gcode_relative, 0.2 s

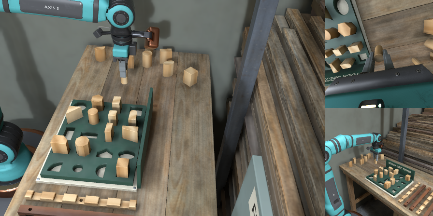R 558 64 128, 0 2 -100, 3 100 2, 24. Camera 695 -863 791, 0 75 -67, 100 3 4

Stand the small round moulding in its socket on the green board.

G91 G1 X-12.3 Y-44.0 Z2.4 A0.0 B0.0 C0.0 S0.3
